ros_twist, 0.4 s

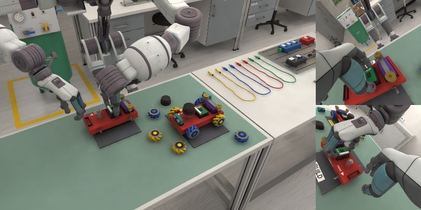R 564 -381 134, 0 0 -100, 86 51 0, 38, tips 22 29 153, 34 87 155, 9 87 154. L 562 -218 87, -3 2 -100, 100 -1 -3, 49, tips 21 -20 153, 34 -89 154, 9 -89 154. Base. Camera 1369 -455 780, -67 38 -64, 50 86 -1

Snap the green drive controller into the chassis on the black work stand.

right_twist: {linear: {x: 0.000, y: 0.000, z: 0.000}, angular: {x: 0.00, y: 0.00, z: 0.00}}
right_gripper: {position: 0.038}
right_thumb: {thumb_x: 0.000, thumb_y: 0.000, thumb_z: 0.000}
right_index: {index_x: 0.000, index_y: 0.000, index_z: 0.000}
right_middle: {middle_x: 0.000, middle_y: 0.000, middle_z: 0.000}
left_twist: {linear: {x: -0.001, y: 0.001, z: -0.017}, angular: {x: 0.03, y: 0.05, z: 0.02}}
left_gripper: {position: 0.034}
left_thumb: {thumb_x: 0.000, thumb_y: 0.000, thumb_z: 0.000}
left_index: {index_x: 0.000, index_y: 0.000, index_z: 0.000}
left_middle: {middle_x: 0.000, middle_y: 0.000, middle_z: 0.000}
cmd_vel: {linear: {x: 0.000, y: 0.000}, angular: {z: 0.000}}
